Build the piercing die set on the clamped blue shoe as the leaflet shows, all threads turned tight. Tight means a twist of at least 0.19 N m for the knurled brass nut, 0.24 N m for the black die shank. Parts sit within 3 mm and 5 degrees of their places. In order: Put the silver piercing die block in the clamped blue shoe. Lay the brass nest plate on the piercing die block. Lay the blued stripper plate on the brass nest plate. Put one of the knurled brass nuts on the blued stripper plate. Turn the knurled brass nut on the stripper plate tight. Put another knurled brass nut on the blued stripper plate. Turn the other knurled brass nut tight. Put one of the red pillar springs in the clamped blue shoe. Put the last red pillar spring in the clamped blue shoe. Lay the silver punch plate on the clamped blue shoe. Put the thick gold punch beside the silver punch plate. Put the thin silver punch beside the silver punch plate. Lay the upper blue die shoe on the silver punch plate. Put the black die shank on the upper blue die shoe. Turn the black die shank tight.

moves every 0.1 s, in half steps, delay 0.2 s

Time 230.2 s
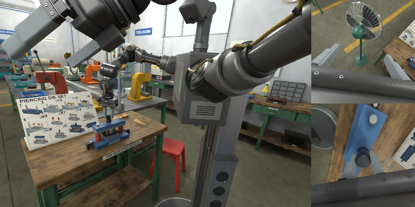C517 R431598469500600500406500533031e456497516 L455505315420560497508515599110e555474276

R500500500500612500500e498518502
R500500500500612500500
R500500500500614500500
R500500500500614500500
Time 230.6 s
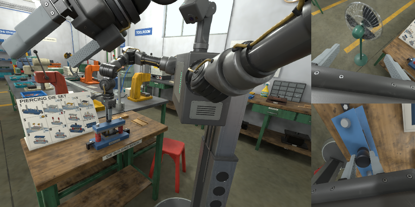C517 R431598469500600500446500584031e455500518 L455505314420560497508515599110e555474276

R500500500500614500500
R500500500500612500500e500502500
R500500500500614500500e500492496
R500500500500612500500
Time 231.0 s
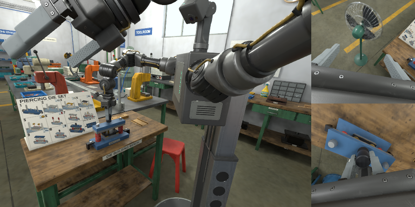C517 R431598469500600500519500598031e455504519 L455505314420560497508515599110e555474276

R500500500500614500500e498510498
R500500500500614500500e500496498
R500500500500614500500
R500500500500612500500e500502500
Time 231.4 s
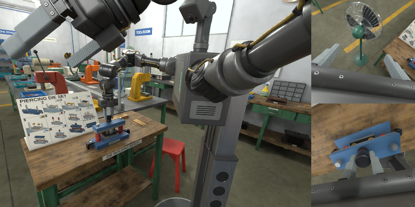C517 R431598468500600500582500557031e455505519 L455505314420560497508515599110e555474276

R500500502500612500500e500498500
R500500502500612500500
R500500500500612500500e500504502
R500500502500612500500e500494498
